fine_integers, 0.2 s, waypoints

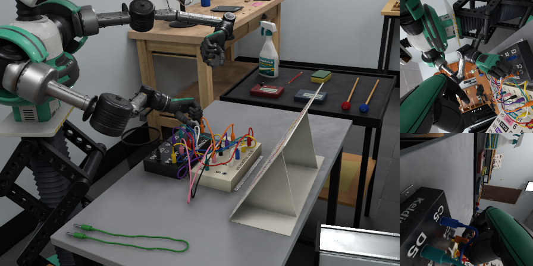R 494 90 883, 68 -42 -60, 52 85 -1, 1, tips 15 36 124, 16 59 125, 7 44 69, -10 40 62, -21 39 56. L 563 202 1074, 26 -86 -43, 95 30 -1, 8, tips 15 -30 124, 15 -63 125, 6 -43 74, -10 -40 66, -22 -39 59. Base. Camera 580 -1249 1550, -6 89 -46, 100 3 -7
49392,9036,88341,6026,21527,-3109,81,1515,3582,12360,1579,5930,12548,657,4397,6928,-958,4004,6216,-2112,3935,5621,56257,20242,107429,12461,17076,-8003,839,1535,-2991,12407,1524,-6327,12536,629,-4332,7407,-988,-4040,6580,-2151,-3878,5944,0,0,0

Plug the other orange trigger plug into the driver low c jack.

49394,8998,88337,6031,21504,-3130,950,1515,2882,12460,1479,6430,12548,657,4397,7128,-966,4094,6480,-2095,3945,5908,56251,20216,107440,12463,17079,-8001,850,1508,-2943,12454,1524,-6307,12587,622,-4344,7400,-995,-4031,6523,-2098,-3953,5883,6,-5,-2
